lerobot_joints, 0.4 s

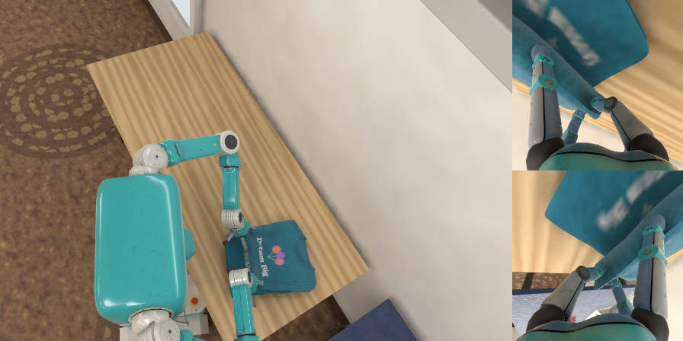R joints 51 34 -80 110 34 -82 91, 394 -113 135, 36 0 -93, 93 -3 36, 2, tips 0 7 119, 84 0 118, 0 23 121, -75 0 122. L joints 65 36 -96 111 -141 70 -79, 397 117 135, 36 -3 -93, -93 2 -36, 2, tips 0 -10 118, 83 0 119, 0 -25 121, -76 0 122. Torso joints 586. Base. Camera 110 -347 1691, 22 43 -88, 97 -16 16
{"right_j1.pos": 51.3, "right_j2.pos": 33.6, "right_j3.pos": -79.9, "right_j4.pos": 110.0, "right_j5.pos": 33.9, "right_j6.pos": -82.3, "right_j7.pos": 91.5, "right_grip.pos": 2, "right_thumb_x.pos": 0.0, "right_thumb_y.pos": 7.2, "right_thumb_z.pos": 119.0, "right_index_x.pos": 83.9, "right_index_y.pos": 0.0, "right_index_z.pos": 118.3, "right_middle_x.pos": 0.0, "right_middle_y.pos": 22.7, "right_middle_z.pos": 121.0, "right_ring_x.pos": -75.2, "right_ring_y.pos": 0.0, "right_ring_z.pos": 121.8, "left_j1.pos": 65.1, "left_j2.pos": 36.1, "left_j3.pos": -95.8, "left_j4.pos": 110.7, "left_j5.pos": -141.3, "left_j6.pos": 70.1, "left_j7.pos": -78.7, "left_grip.pos": 2, "left_thumb_x.pos": 0.0, "left_thumb_y.pos": -9.5, "left_thumb_z.pos": 117.8, "left_index_x.pos": 83.0, "left_index_y.pos": 0.0, "left_index_z.pos": 118.8, "left_middle_x.pos": 0.0, "left_middle_y.pos": -25.4, "left_middle_z.pos": 121.1, "left_ring_x.pos": -75.6, "left_ring_y.pos": 0.0, "left_ring_z.pos": 121.5, "t1.pos": 586.2, "forward.pos": 0.0, "left.pos": 0.0, "turn_left.pos": 0.0}

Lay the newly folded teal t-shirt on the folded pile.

{"right_j1.pos": 50.1, "right_j2.pos": 33.1, "right_j3.pos": -80.6, "right_j4.pos": 109.9, "right_j5.pos": 33.5, "right_j6.pos": -82.2, "right_j7.pos": 91.8, "right_grip.pos": 0, "right_thumb_x.pos": 0.0, "right_thumb_y.pos": 29.0, "right_thumb_z.pos": 97.4, "right_index_x.pos": 85.4, "right_index_y.pos": 0.0, "right_index_z.pos": 117.6, "right_middle_x.pos": 0.0, "right_middle_y.pos": -15.0, "right_middle_z.pos": 94.1, "right_ring_x.pos": -75.0, "right_ring_y.pos": 0.0, "right_ring_z.pos": 121.5, "left_j1.pos": 63.7, "left_j2.pos": 35.7, "left_j3.pos": -96.5, "left_j4.pos": 111.0, "left_j5.pos": -142.5, "left_j6.pos": 69.9, "left_j7.pos": -77.8, "left_grip.pos": 0, "left_thumb_x.pos": 0.0, "left_thumb_y.pos": -29.7, "left_thumb_z.pos": 97.5, "left_index_x.pos": 84.7, "left_index_y.pos": 0.0, "left_index_z.pos": 117.6, "left_middle_x.pos": 0.0, "left_middle_y.pos": 12.1, "left_middle_z.pos": 95.9, "left_ring_x.pos": -75.3, "left_ring_y.pos": 0.0, "left_ring_z.pos": 121.7, "t1.pos": 586.2, "forward.pos": 0.0, "left.pos": 0.0, "turn_left.pos": 0.0}
